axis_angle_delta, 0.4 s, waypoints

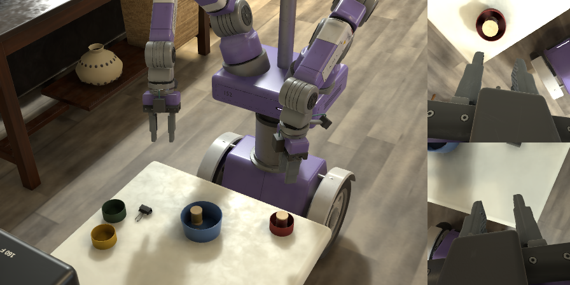R 550 -90 179, 29 15 -94, 45 -89 0, 38. L 514 267 173, 5 -4 -100, -71 -70 0, 38. Camera 1503 681 1059, -68 -43 -60, -52 85 -2

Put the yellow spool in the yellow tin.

right position: 4.0 7.8 -4.9; rotation: 0.36 -0.49 0.80 26.4
left position: -6.3 0.9 3.5; rotation: 0.10 0.13 0.99 15.4
